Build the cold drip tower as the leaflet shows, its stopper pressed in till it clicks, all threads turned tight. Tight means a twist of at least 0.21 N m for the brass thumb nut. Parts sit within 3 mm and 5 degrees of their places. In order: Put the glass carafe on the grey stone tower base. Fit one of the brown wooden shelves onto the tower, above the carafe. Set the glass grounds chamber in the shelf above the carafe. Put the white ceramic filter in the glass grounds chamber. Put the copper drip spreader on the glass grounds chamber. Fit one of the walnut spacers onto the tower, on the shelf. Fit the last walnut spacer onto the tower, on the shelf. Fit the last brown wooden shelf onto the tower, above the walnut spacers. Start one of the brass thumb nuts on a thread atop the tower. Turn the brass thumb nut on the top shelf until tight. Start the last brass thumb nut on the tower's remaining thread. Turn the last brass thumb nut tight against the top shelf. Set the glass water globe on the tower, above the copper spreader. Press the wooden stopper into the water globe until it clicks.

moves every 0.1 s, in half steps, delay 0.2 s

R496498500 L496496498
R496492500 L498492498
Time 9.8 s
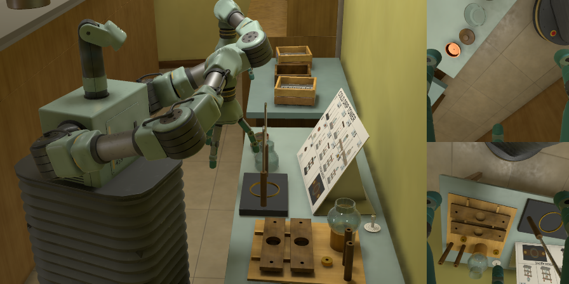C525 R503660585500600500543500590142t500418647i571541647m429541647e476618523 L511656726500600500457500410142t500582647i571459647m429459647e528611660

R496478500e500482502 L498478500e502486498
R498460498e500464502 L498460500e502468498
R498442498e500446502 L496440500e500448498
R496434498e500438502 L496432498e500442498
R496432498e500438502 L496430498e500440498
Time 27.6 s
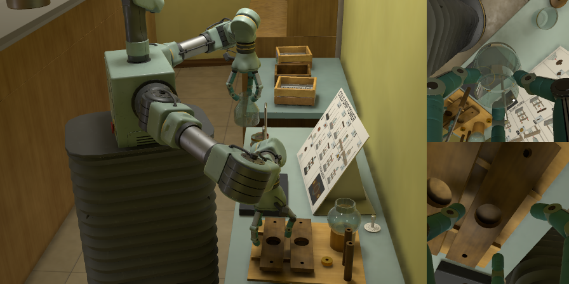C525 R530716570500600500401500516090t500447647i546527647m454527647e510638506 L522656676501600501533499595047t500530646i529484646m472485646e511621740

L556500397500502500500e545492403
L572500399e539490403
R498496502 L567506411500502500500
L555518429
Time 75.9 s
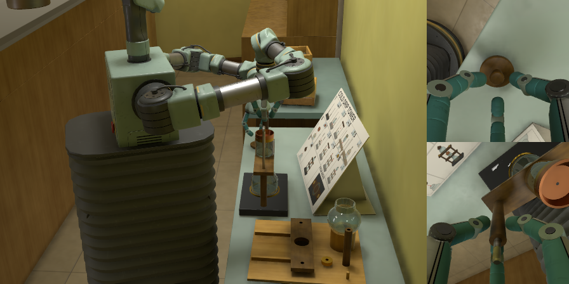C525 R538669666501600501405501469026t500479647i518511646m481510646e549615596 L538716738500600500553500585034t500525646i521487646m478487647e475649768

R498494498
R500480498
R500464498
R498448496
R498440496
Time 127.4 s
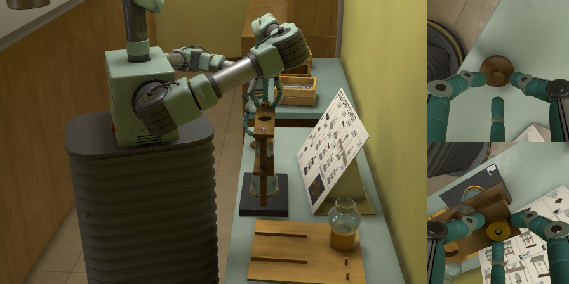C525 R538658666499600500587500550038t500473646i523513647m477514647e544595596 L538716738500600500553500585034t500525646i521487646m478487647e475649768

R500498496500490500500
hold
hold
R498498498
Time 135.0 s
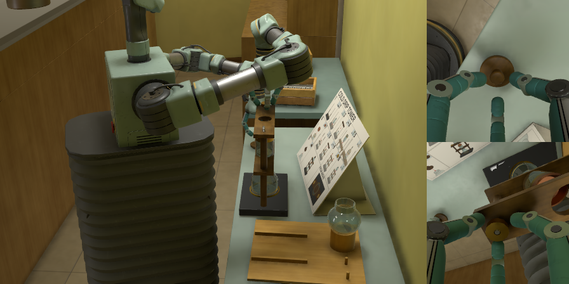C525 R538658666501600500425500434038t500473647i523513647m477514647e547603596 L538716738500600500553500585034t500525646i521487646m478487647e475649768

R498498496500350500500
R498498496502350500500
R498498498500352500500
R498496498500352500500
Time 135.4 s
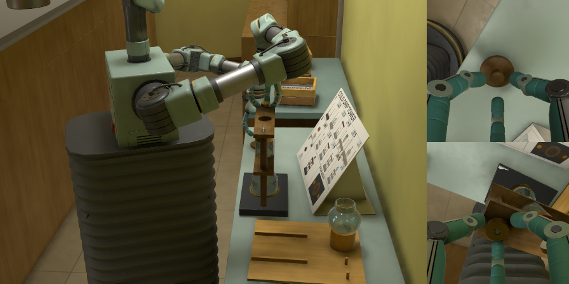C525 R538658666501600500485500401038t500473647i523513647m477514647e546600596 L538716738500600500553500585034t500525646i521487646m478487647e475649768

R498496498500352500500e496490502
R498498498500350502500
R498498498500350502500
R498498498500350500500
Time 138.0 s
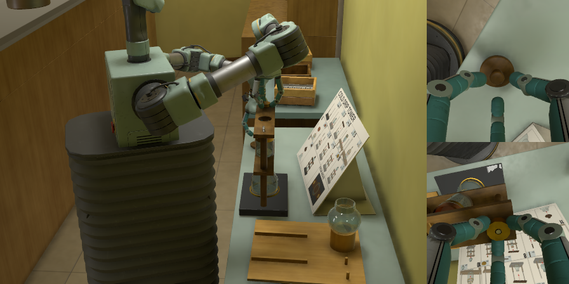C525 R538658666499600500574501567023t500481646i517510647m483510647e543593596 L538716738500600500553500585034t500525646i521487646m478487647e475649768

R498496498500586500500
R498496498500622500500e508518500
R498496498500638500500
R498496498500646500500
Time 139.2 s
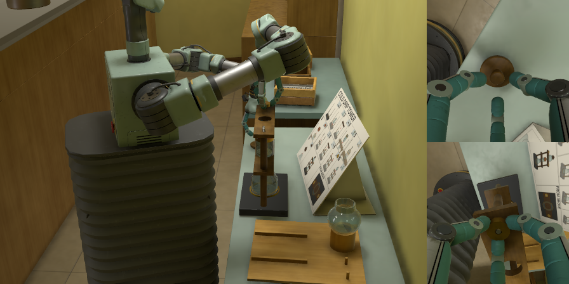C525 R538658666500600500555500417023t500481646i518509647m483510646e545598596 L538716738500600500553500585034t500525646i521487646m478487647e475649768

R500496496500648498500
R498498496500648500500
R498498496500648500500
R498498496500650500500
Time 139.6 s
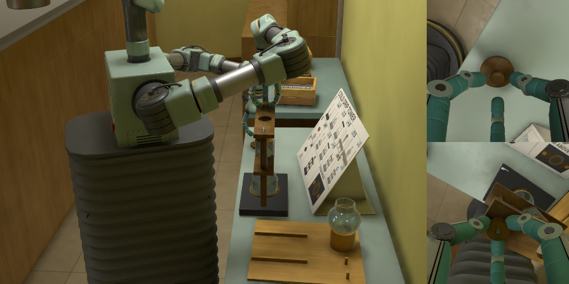C525 R538658666501600500479500402023t500481646i517510647m483510646e546601596 L538716738500600500553500585034t500525646i521487646m478487647e475649768

R498496496500650500500e508530508
R498496496500650500500
R498496496500650500500
R498498496500650500500
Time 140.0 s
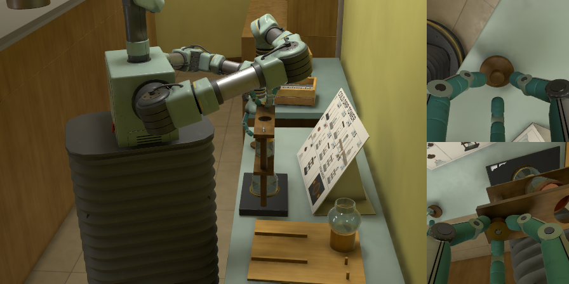C525 R538658666501600500416501446023t500481646i517510647m483510647e547604596 L538716738500600500553500585034t500525646i521487646m478487647e475649768

R498496496500650500500
R498498496500650500500
R496496496500648500500e506538510
R496498496500648500500
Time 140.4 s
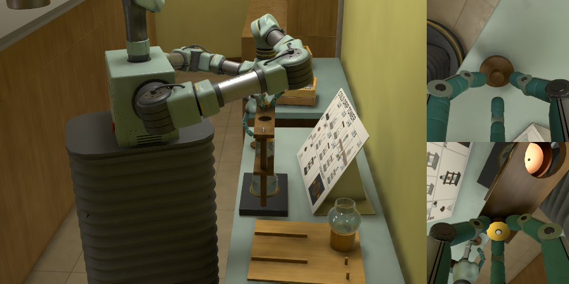C525 R538658666500600500403501523023t500481646i517510647m483510647e548609597 L538716738500600500553500585034t500525646i521487646m478487647e475649768

R496498496500648500500
R496496496500650500500
R496496496500642500500
R496496496500606500500
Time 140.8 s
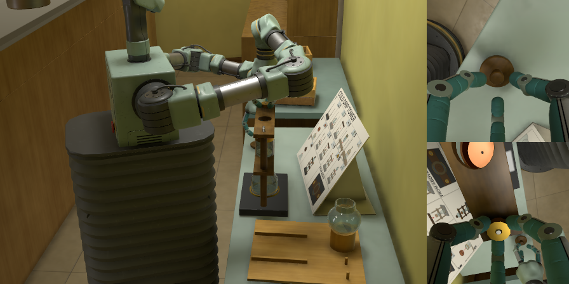C525 R538658666500600500448500585023t500481646i517510647m483510647e549615599 L538716738500600500553500585034t500525646i521487646m478487647e475649768

hold
hold
R498496498500510500500
hold
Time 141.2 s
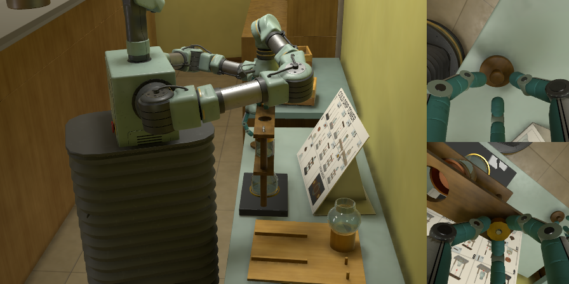C525 R538658666500600499507501600023t500481646i517510647m483510647e549619600 L538716738500600500553500585034t500525646i521487646m478487647e475649768

hold
Rt500509496i486493494m513494494
Rt500503499i495498498m505498498
Rt500499500i501500500m499500500
Rt500498500i502501500m498501500
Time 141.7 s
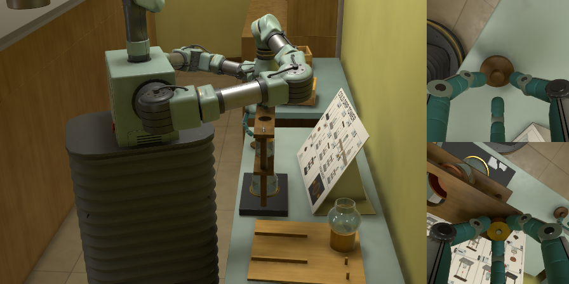C525 R538658666500600499512501599026t500480647i519511647m482511647e549619600 L538716738500600500553500585034t500525646i521487646m478487647e475649768

Rt500497500i503502500m497501500
Rt500496500i503502500m497502500
Rt500494500i504503500m496503500
Rm497502500
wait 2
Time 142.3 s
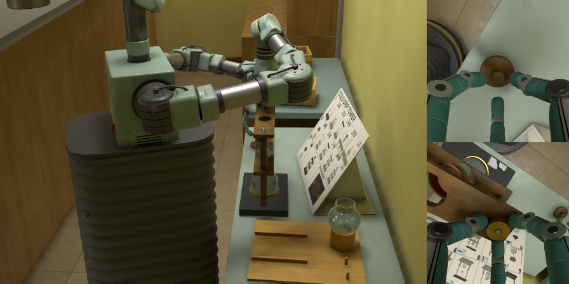C525 R538658666500600499511501599033t500476647i522512647m479512647e549619600 L538716738500600500553500585034t500525646i521487646m478487647e475649768

R498498496500492500500
R498498496500456500500
R498498496500412500500
R498498498500378500500
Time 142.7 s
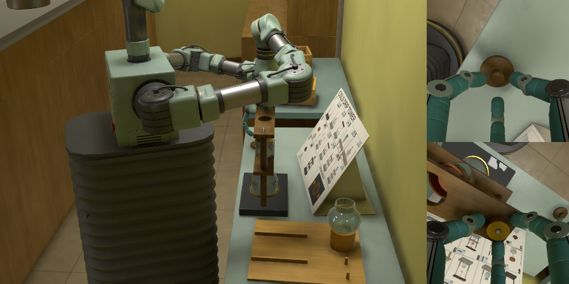C525 R538658666500600499509501600038t500473647i524514647m477514647e549619600 L538716738500600500553500585034t500525646i521487646m478487647e475649768

R498498498500362500500
R498498498500356500500e496472494
R496498498500352502500
R496498498500350502500
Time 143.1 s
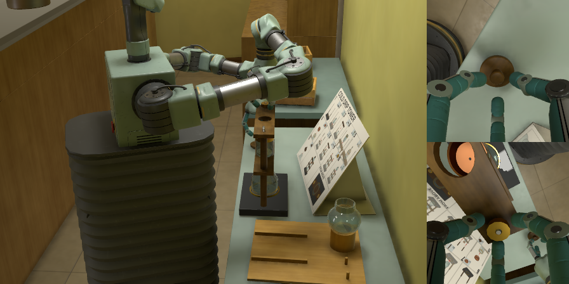C525 R538658666500600499450501587038t500473647i524514647m477514647e549614599 L538716738500600500553500585034t500525646i521487646m478487647e475649768

R498496498500350500500
R498496496502352500500
R498496496502352500500
R498498496500352500500
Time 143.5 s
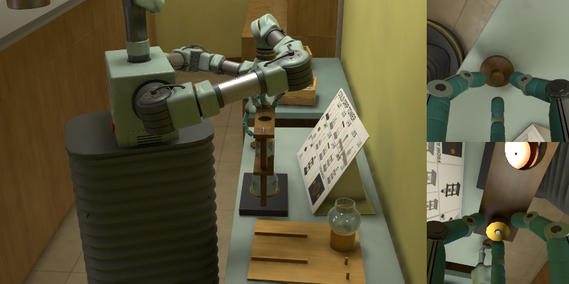C525 R538658666500600499401501516038t500473647i523514647m477514647e548608597 L538716738500600500553500585034t500525646i521487646m478487647e475649768

R498498498500350500500
R498498498500350500500e494480498
R498496498500350500500
R498498496500350500500
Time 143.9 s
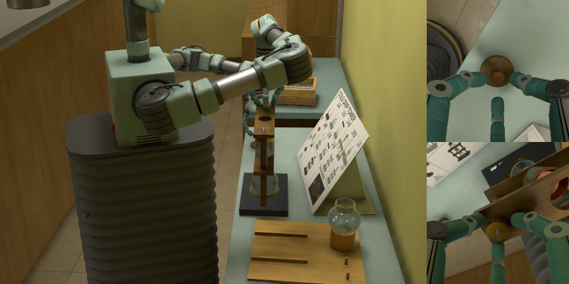C525 R538658666501600499414500449038t500473647i524514647m477514647e547605597 L538716738500600500553500585034t500525646i521487646m478487647e475649768

R498498496500350500500
R498498496500350500500
R498496498502352500500
R498496498502352500500
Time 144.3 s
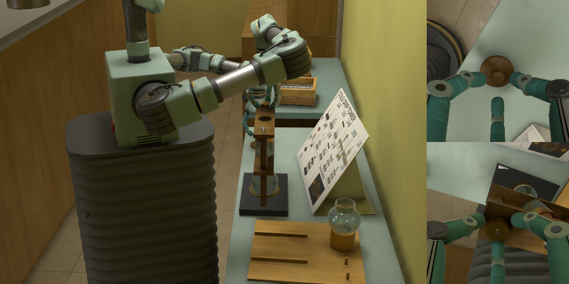C525 R538658666501600500486500401038t500473647i524514647m477514647e546600596 L538716738500600500553500585034t500525646i521487646m478487647e475650768

R498496498500352500500
R498498496500350500500e498492502
R498498498500350500500
R498498498500350500500
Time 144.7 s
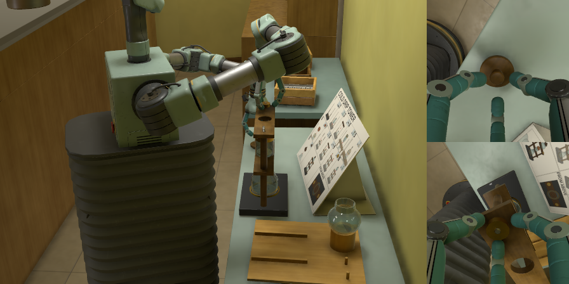C525 R538658666500600500561500421038t500473647i524514647m477514647e545597596 L538716738500600500553500585034t500525646i521487646m478487647e475649768

R498498496500350500500
R498498496500350500500
R498498498500350500500
R498498498500350500500
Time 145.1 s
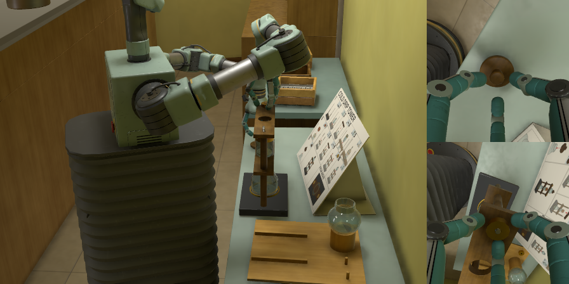C525 R538658666500600500598500478038t500473647i524514647m477514647e544596596 L538716738500600500553500585034t500525646i521487646m478487647e475649768

R498498498500358500500
R498498498500396500500
R498496498500438500500
hold
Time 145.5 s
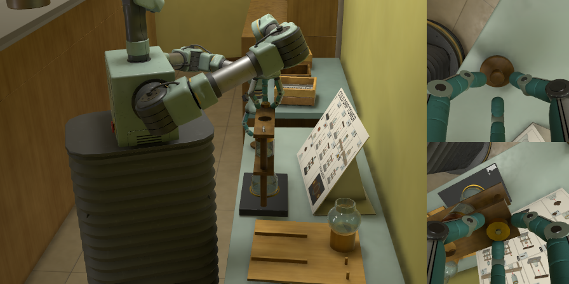C525 R538658666500600500585500553038t500473647i524514647m477514647e543594596 L538716738500600500553500585034t500525646i521487646m478487647e475649768

hold
R498498496
hold
Rt500505500i495497500m504497500
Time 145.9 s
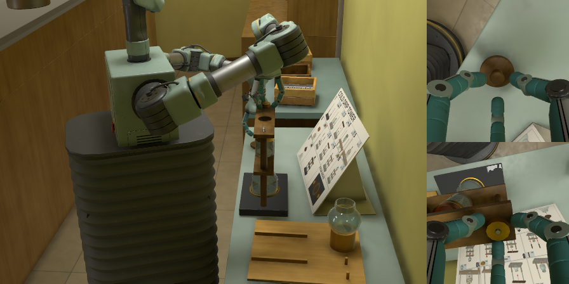C525 R538658666500600500573500568038t500473647i523514647m477514647e543593596 L538716738500600500553500585034t500525646i521487646m478487647e475649768

Rm505497500
Rt500505500i495496500
Rt500505500i494496500m505497500
Rt500505500i494496500m505497500
Rt500505500i499499499m501499499
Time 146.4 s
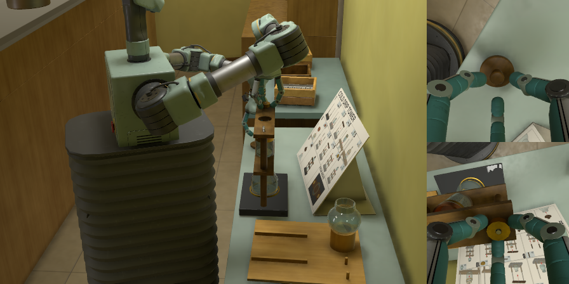C525 R538658666500600500573500568029t500477647i519511647m481511647e543593596 L538716738500600500553500585034t500525646i521487646m478487647e475649768

Rt500504498i492496496m507496496
Rt500513493i481489489m518490489
Rt500520489i472484482m527484483
Rt500522488i470482480m529484481
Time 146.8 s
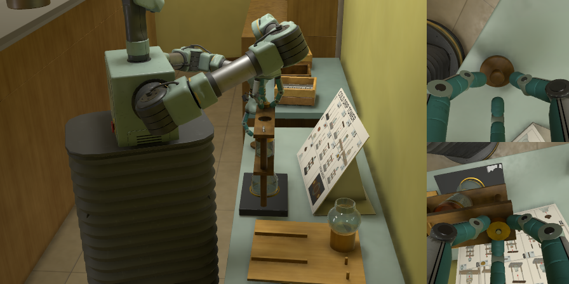C525 R538658666500600500573500568025t500481647i518511647m482510647e543593596 L538716738500600500553500585034t500525646i521487646m478487647e475649768

R498496498500506500500i471483480
R498496498500542500500m528486482
R498496498500582500500
R498496498500616500500
R498496498500632500500e508520500
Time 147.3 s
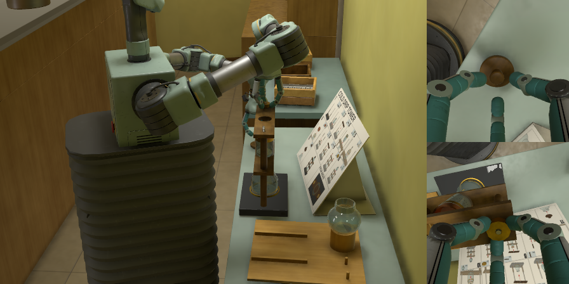C525 R538658666499600500577501564022t500482646i517510647m483509646e543593596 L538716738500600500553500585034t500525646i521487646m478487647e475649768

R498496498500638500500
R498496498500640500500
R498496498500642498500
R498496498500642498500
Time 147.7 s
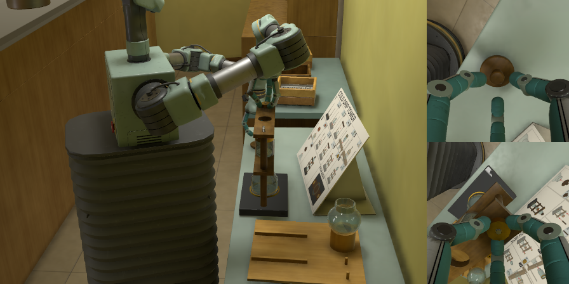C525 R538658666499600500600501506022t500482646i517509647m483509646e544595596 L538716738500600500553500585034t500525646i521487646m478487647e475649768

R498496498500642500500
R500496498500642500500
R500496498500642500500m528487483
R500496498500642500500
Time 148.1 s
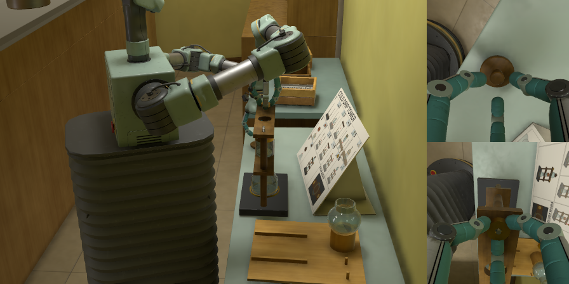C525 R538658666500600500577500436022t500482646i517509647m483509646e545597596 L538716738500600500553500585034t500525646i521487646m478487647e475649768

R500496496500642500500e506520504
R500496496500642500500
R500496496500642500500
R500496496500642500500
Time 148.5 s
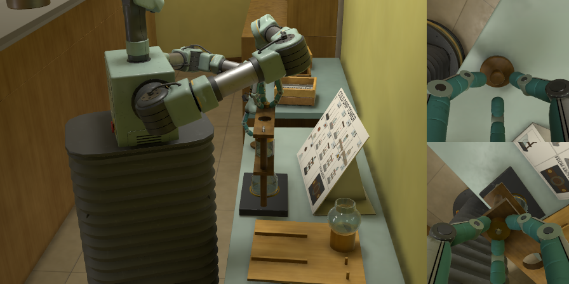C525 R538658666500600500512500401022t500482646i518509647m484509646e546599596 L538716738500600500553500585034t500525646i521487646m478487647e475649768

R500496496500642500500e508526506
R500496494500642500500
R500496494500642500500
R498496494500642500500
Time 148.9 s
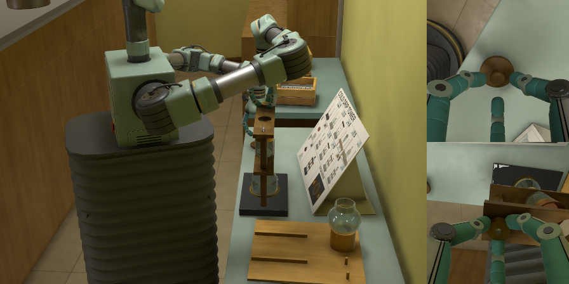C525 R538658666500600500441500419022t500482646i518509647m484510646e547602596 L538716738500600500553500585034t500525646i521487646m478487647e475649768

R498496494498642500500i469486480
R498496494498634500500
R498496494500600500500
R496496494500560500500m526484482
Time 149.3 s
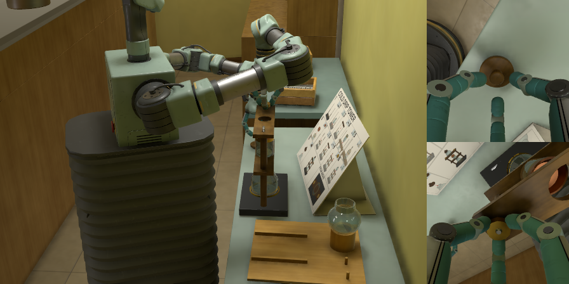C525 R538658666500600500402500481022t500482646i518508647m484510646e548606597 L538716738500600500553500585034t500525646i521487646m478487647e475649768

hold
hold
hold
Ri468488480
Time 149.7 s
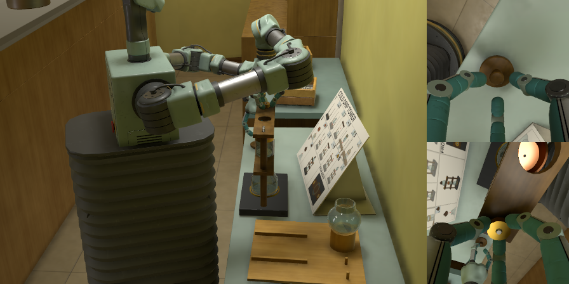C525 R538658666500600500403500524022t500482646i518508647m485511646e548608597 L538716738500600500553500585034t500525646i521487646m478487647e475649768

Rt500516492i475489486m520487488
Rt500506498i491496497m507496497
Rt500499500i501500500m500501500
Rt500498500i502501500m499501500
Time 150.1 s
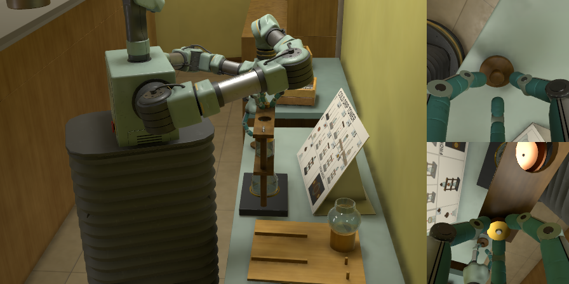C525 R538658666500600500403500525022t500482646i518509647m484510647e548608597 L538716738500600500553500585034t500525646i521487646m478487647e475649768

Rt500497499i503501499m498502499
Rt500497499i503502499m497502499
Rt500494500i505504500m495502499
Ri503503500m495502500
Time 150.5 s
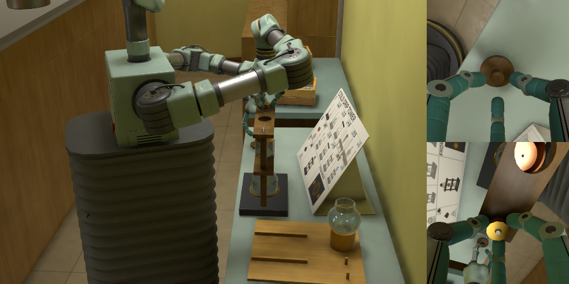C525 R538658666500600500403500525029t500478646i521510647m481512647e548608597 L538716738500600500553500585034t500525646i521487646m478487647e475649768

Rm497501500
Rt500499500m499500500
R498498498500494500500i500501500
R498498498500470500500
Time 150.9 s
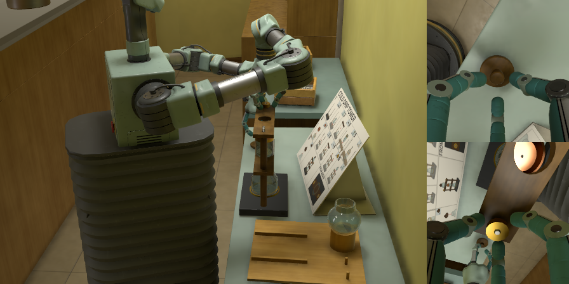C525 R538658666500600499403500525038t500473646i524513647m477514646e548608597 L538716738500600500553500585034t500525646i521487646m478487647e475649768

R498498498500444500500e498496502
R498498498500446500500
hold
hold
